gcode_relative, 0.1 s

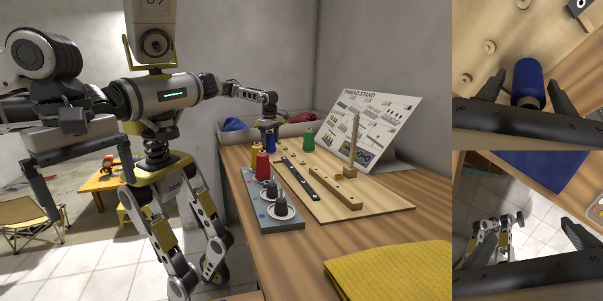R 310 -347 1037, 0 0 -100, 0 -100 0, 110. L 231 428 864, 0 0 -100, -25 -97 0, 72. Base. Camera 681 -445 1208, -60 72 -35, 79 61 -9

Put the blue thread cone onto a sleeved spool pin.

T2 G91 G1 X0.0 Y0.0 Z0.0 A0.0 B0.0 C0.0 S32.5
